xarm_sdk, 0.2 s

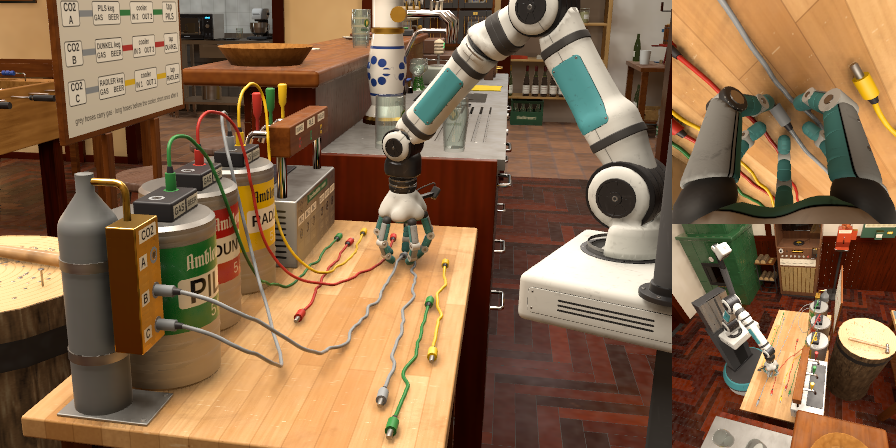R 550 -77 20, 4 -11 -99, -33 94 -11, 49, tips 0 -33 146, 30 -10 146, 20 26 146, -19 27 146, -31 -10 146. Base. Camera -281 1355 547, 56 -79 -27, -82 -58 0
arm.set_servo_cartesian([550.2, -77.0, 19.6, -173.4, 0.1, -160.5])
arm.set_gripper_position(265)
arm.move_thumb(0.0, -32.5, 146.4)
arm.move_index(30.2, -9.9, 146.1)
arm.move_middle(19.5, 26.5, 146.2)
arm.move_ring(-18.9, 26.5, 146.3)
arm.move_little(-30.8, -9.9, 146.3)
base.move(0.0, 0.0, 0.0)

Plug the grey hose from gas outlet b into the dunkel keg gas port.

arm.set_servo_cartesian([549.2, -77.6, 15.8, -173.5, 0.0, -160.5])
arm.set_gripper_position(262)
arm.move_thumb(0.0, -31.6, 146.5)
arm.move_index(30.3, -9.9, 146.0)
arm.move_middle(19.5, 26.6, 146.1)
arm.move_ring(-19.2, 25.9, 145.9)
arm.move_little(-30.3, -9.6, 146.0)
